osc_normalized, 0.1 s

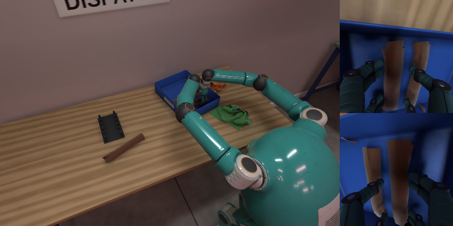R 659 -53 47, 26 -1 -97, -97 -1 -26, 53, tips 0 -36 145, 12 34 147, -12 35 147. L 658 49 49, 25 0 -97, 97 2 25, 53, tips 0 36 145, 12 -35 147, -12 -34 147. Base. Camera -85 678 977, 57 -39 -72, -56 -83 1

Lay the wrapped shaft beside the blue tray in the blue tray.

[0.006, 0.002, 0.014, 0.002, -0.017, 0.000, 0.15, 0.000, 0.000, 0.000, 0.000, 0.000, 0.000, 0.000, 0.000, 0.000, 0.006, 0.001, 0.011, 0.004, -0.024, -0.002, 0.16, 0.000, 0.000, 0.000, 0.000, 0.000, 0.000, 0.000, 0.000, 0.000, 0.000, 0.000, 0.000]
